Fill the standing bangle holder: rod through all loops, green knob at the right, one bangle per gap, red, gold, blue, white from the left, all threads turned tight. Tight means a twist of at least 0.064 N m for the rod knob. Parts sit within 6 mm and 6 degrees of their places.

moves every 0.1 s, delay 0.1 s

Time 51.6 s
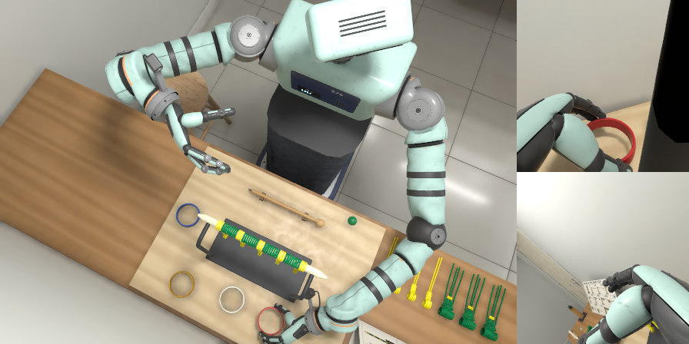C572 R487643317599508492490516402081t513490603i518589604m503590605e423693386 L508758235436571530549507587065t513500605i517423606m504421605e606725289

L527496494500483500500
L530497495500485500500e524496504
L534498497500488500500e526497506
L537496501500492500500
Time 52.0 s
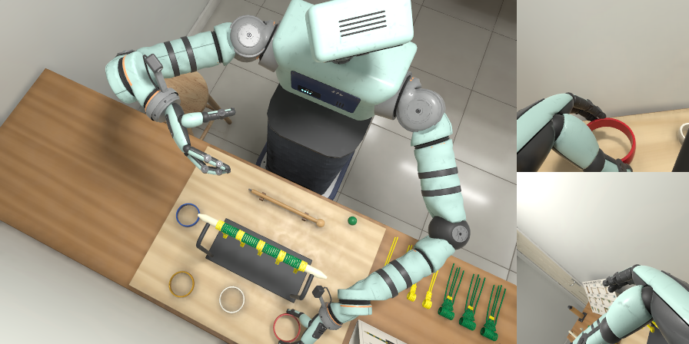C572 R487643317599508492490516402081t513490603i518589604m503590605e423693386 L520755231430571511523507597065t512500605i517423606m503421605e618721290

L539492506500496500500
L539488512501497500500
L536483520501497501500
L532480526500497501500
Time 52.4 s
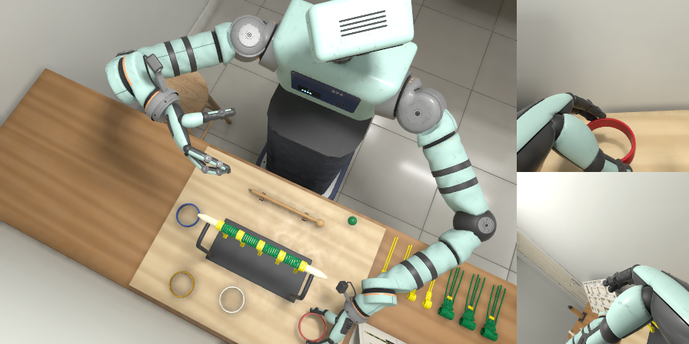C572 R487643317599508492490516402081t513490603i518589604m503590605e423693386 L534753232430571505514507599065t512500605i517423606m503421605e633717294

L521483531500496500500
L508490534501495500500
L494500537501495499500
L482507540501495499500
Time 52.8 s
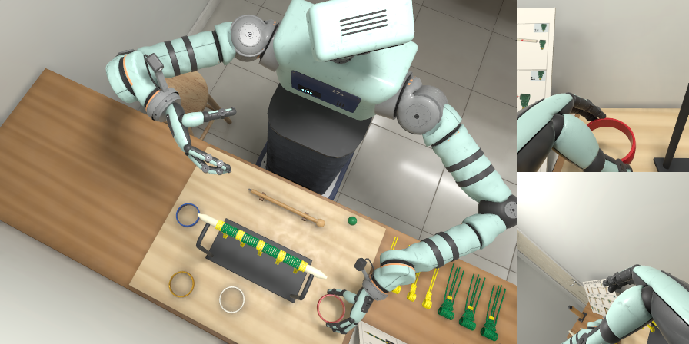C572 R487643317599508492490516402081t513490603i518589604m503590605e423693386 L546746245429570500506507600065t512500605i517423606m503421605e646714301

L474512541500495500500
L470513541500495500500t501489501e476535496
L469513538500496500500
L470513532500497500500
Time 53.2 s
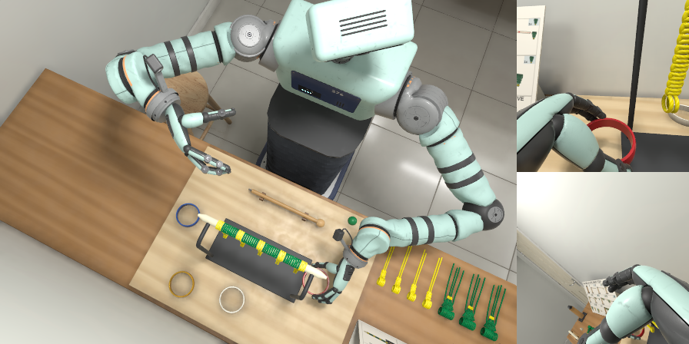C572 R487643317599508492490516402081t513490603i518589604m503590605e423693386 L536751262430571494498507600065t512500605i517423606m503421605e640726301

L473512523500497500500
L476511515
L482511508500499500500
L488511502e486508500
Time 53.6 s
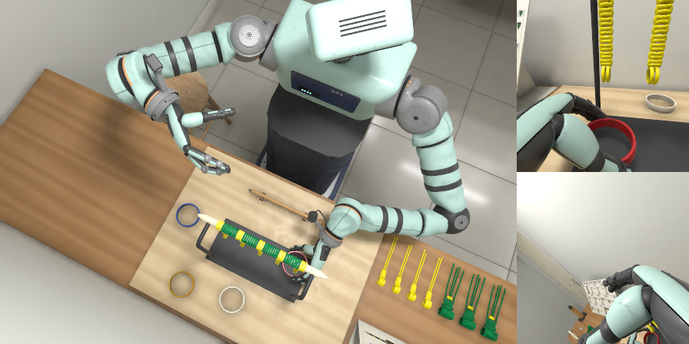C572 R487643317599508492490516402081t513490603i518589604m503590605e423693386 L524757272430571491494507600065t513500605i517423606m503421605e627740302

L494510500e493503500
L498508500e497503501
L500506501
L500504501
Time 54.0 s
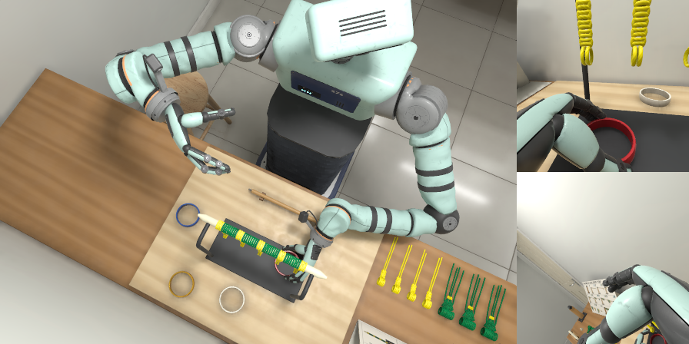C572 R487643317599508492490516402081t513490603i518589604m503590605e423693386 L520762273430571490493507600065t513500605i517423606m503421605e623743302

hold
L501500501
hold
hold
Lt500495500i500503500m500502500
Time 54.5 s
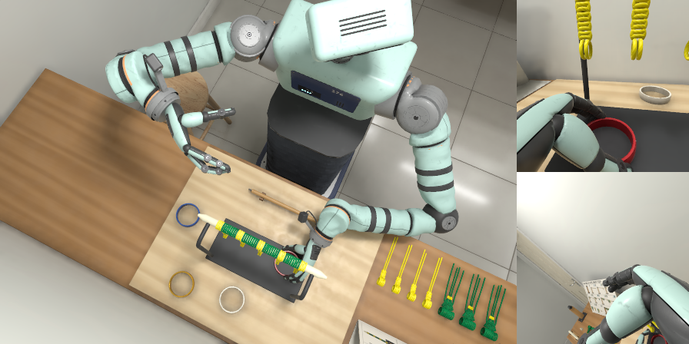C572 R487643317599508492490516402081t513490603i518589604m503590605e423693386 L520763273430571490493507600065t513500605i517423606m504421605e623743302

Lt499500500i499500500m499500500
Lt500501500i500499500m500499500
Lt500501500i500498500m500498500
Lt500502500i500498500m500497500
Lt500502500i500497500m500496500
Lt499508498i500492499m499489500
Lt499509498i500492499m499488500
Lt499509497m498490500
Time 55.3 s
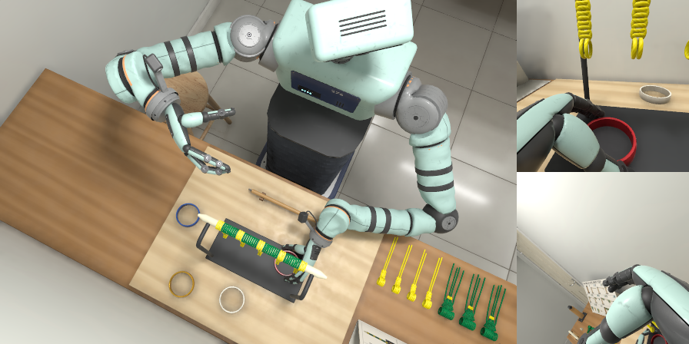C572 R487643317599508492490516402081t513490603i518589604m503590605e423693386 L520763273430571490494507600076t514505604i517417605m505416605e623743302

Lt499504499m498494499
Lt500500501i500499500m499498500
Lm499500500
Lm499501501
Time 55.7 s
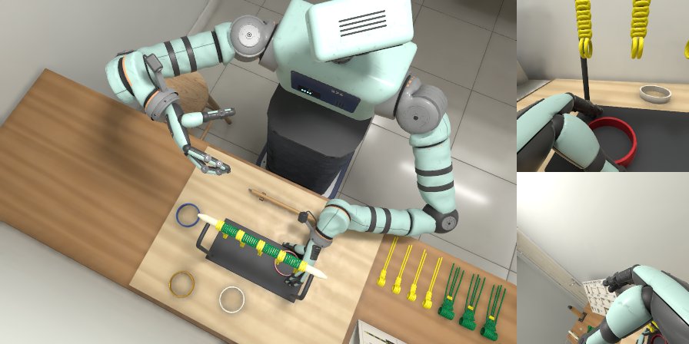C572 R487643317599508492490516402081t513490603i518589604m503590605e423693386 L520764273430571490494507600081t513512603i517411604m503405605e623743302

Lm500502501
L501497501m500503501
L501494501m500504500
L504489501
L510485502m500502500
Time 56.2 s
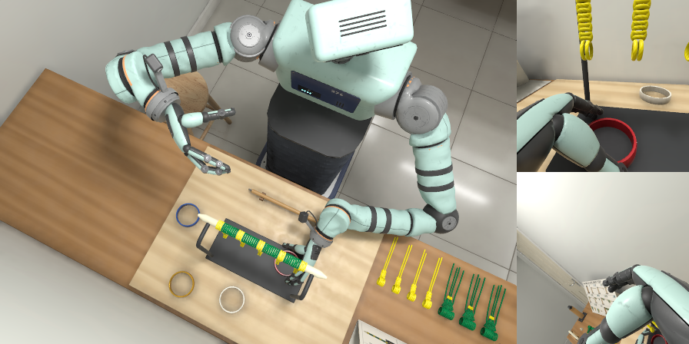C572 R487643317599508492490516402081t513490603i518589604m503590605e423693386 L520763273430571490493507600081t513511603i517412605m503408605e623743302

L518482505
L528479508e526483501
L533479510e531479503
L534482511e533479506
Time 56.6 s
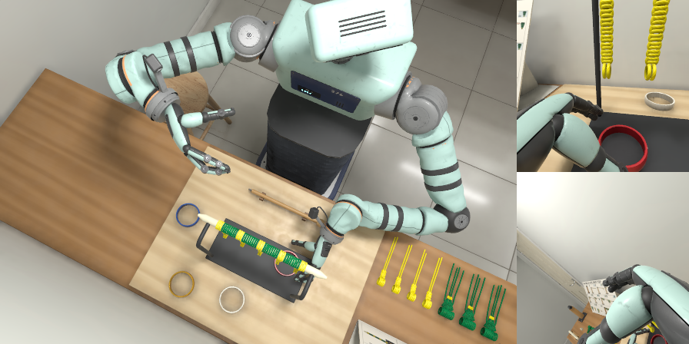C572 R487643317599508492490516402081t513490603i518589604m503590605e423693386 L528755275430571490493507600081t513511603i517412605m503410605e631738302

L528486510e528481507
L519490508e519485505
L511494505
hold
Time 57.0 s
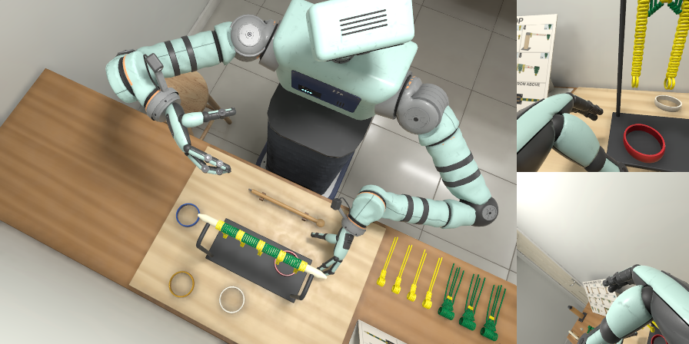C572 R487643317599508492490516402081t513490603i518589604m503590605e423693386 L540750279430571490493507600081t513511603i517412605m503410605e643730305

L501498501
hold
hold
B500499504
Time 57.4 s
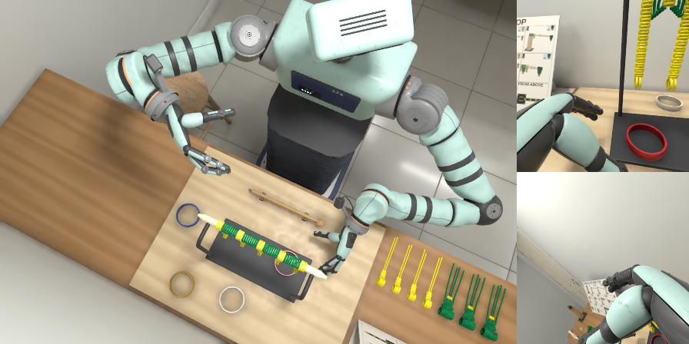C572 R487643317599508492490516402081t513490603i518589604m503590605e423693386 L541749279430571491494507600081t513511603i517412605m503410605e644729306

B498495515
B497489530
B496483544
B495479556
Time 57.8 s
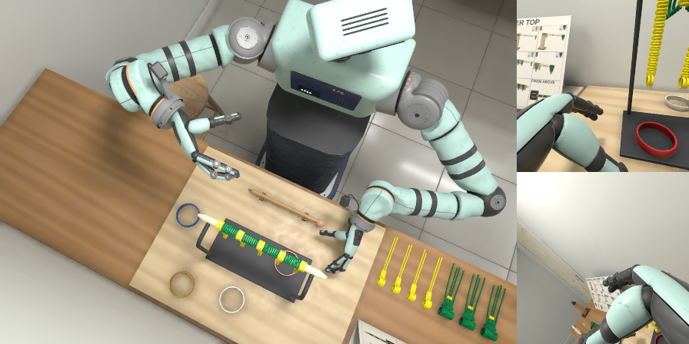C572 R491643314600509498497516401081t513490603i518589604m503590605e422693381 L547749280431571486487507599081t513511603i517412605m503410605e647729311

B494476565
B494475568
B494475569
B494476565
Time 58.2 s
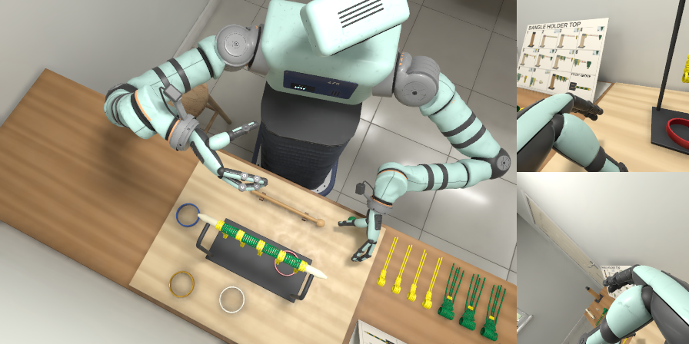C572 R500643310598508515514516402081t513490603i518589604m503590605e421693363 L561749286434571474470507595081t513511603i517412605m503410605e655729336

B495479556
B496483545
B497489531
B498495516
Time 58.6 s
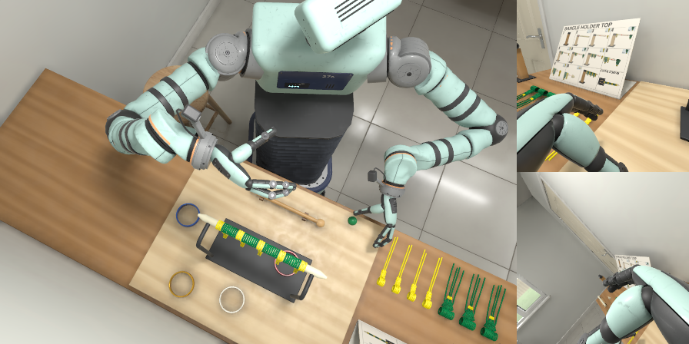C572 R510643308594508533532516407081t513490603i518589604m503590605e424693345 L575749295440571463453507588081t513511603i517412605m503410605e658729360

hold
hold
hold
hold
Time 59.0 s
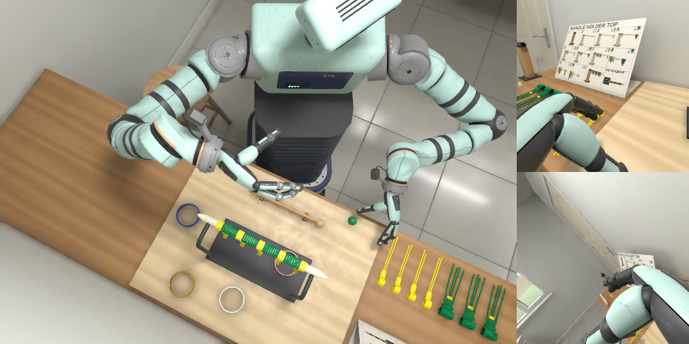C572 R512643307593508535533516407081t513490603i518589604m503590605e425693343 L577749296441571462452507587081t513511603i517412605m503410605e659729364

R496500501503501498500
R493503499506502497500
R488506497511503495500
R483509496516504492500
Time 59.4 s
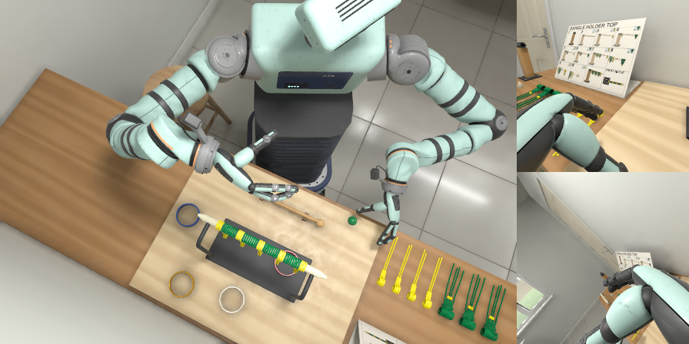C572 R510644307594505534532520407081t513490603i518589604m503590605e423694344 L577749296441571462452507587081t513511603i517412605m503410605e659729364

R479511495520506490500
R476513494523507488500
R475513494524506487500
R476513494523506487500
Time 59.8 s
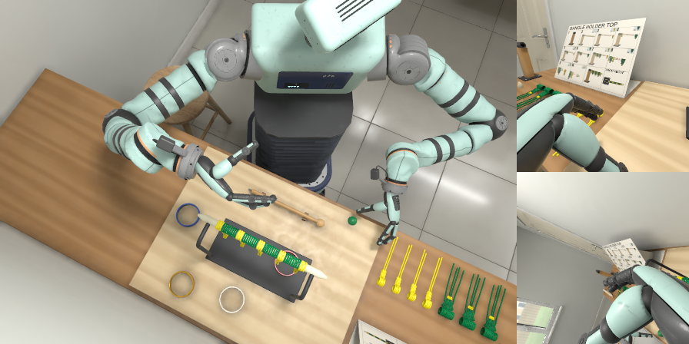C572 R500649303595478521529545416081t513490603i518589604m503590605e418702351 L577749296441571462452507587081t513511603i517412605m503410605e659729364

R477513494523506487500
R477513494523506486500
R478513495523506486500
R478512495523506485500
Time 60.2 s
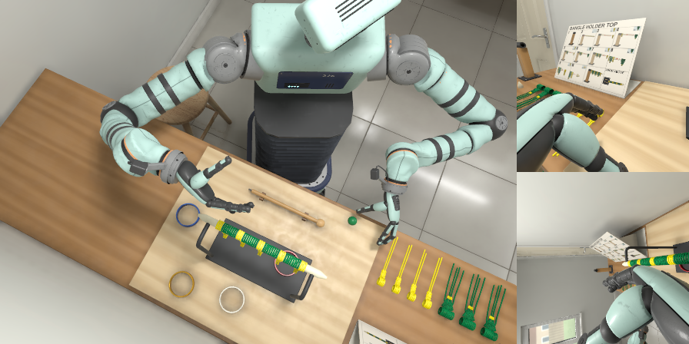C572 R491654300590457503533564431081t513490603i518589604m503590605e412709360 L577749296441571462452507587081t513511603i517412605m503410605e659729364

R478512495522506484500
R479512495521506483500
R480511495521505483500
R480510495520504482500
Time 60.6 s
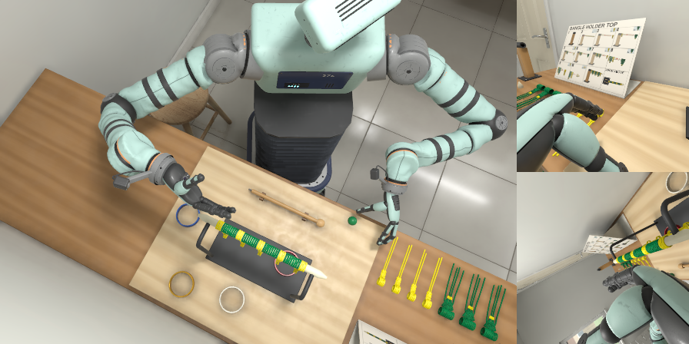C572 R479661295574438474547576454081t513490603i518589604m503590605e409715369 L577749296441571462452507587081t513511603i517412605m503410605e659729364

R480510495520504481500
R480510495519504480500
R481510495519504480500
R481510495518504479500
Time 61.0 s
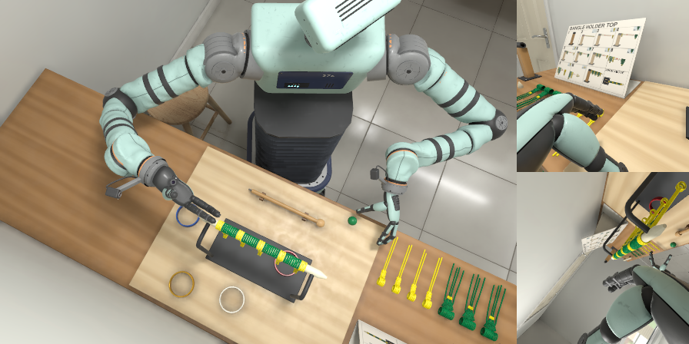C572 R469665292552431450566570473081t513490603i518589604m503590605e408720375 L577749296441571462452507587081t513511603i517412605m503410605e659729364

R481509495518503479500
R481509495517503479500
R480509495517504478500
R481509495517503478500
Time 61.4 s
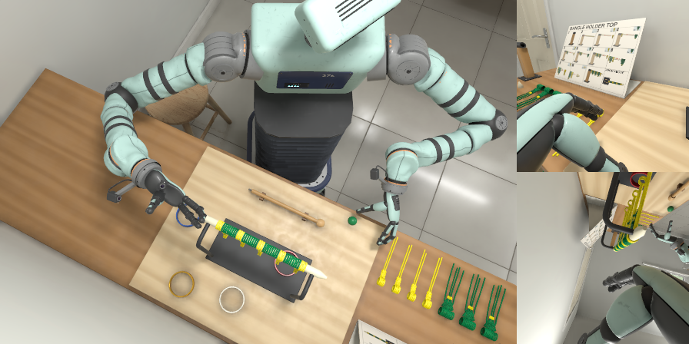C572 R461670289530434431583554486081t513490603i518589604m503590605e407723382 L577749296441571462452507587081t513511603i517412605m503410605e659729364

R481510494516503478500
R481511494516503478500
R483512495517503478500
R486513495517503478500
